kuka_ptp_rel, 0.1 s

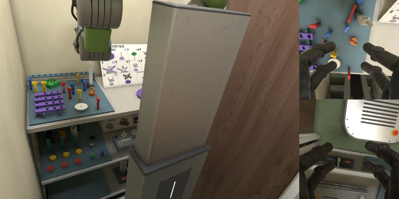R joints -4 -21 7 76 155 88 58, 217 -188 664, -21 0 -98, -17 99 4, 50, tips 18 -33 147, 18 33 147, -18 33 147, -18 -33 147. L joints -10 36 48 26 125 141 -135, 645 97 1108, -1 0 -100, 0 -100 0, 42, tips 18 29 146, 18 -29 147, -18 -29 147, -18 29 147. Torso joints 829. Base. Camera -476 368 1469, 72 -49 -49, -50 -86 13

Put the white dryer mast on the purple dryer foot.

R: PTP_REL {A1 -0.10, A2 -0.05, A3 0.01, A4 0.06, A5 0.00, A6 0.00, A7 0.10}
R: GRIP(50.2)
L: PTP_REL {A1 0.04, A2 -0.12, A3 0.13, A4 0.03, A5 -0.03, A6 0.06, A7 -0.08}
L: GRIP(42.0)
SET_base({forward 11.1, left -17.1, turn_left -0.79})
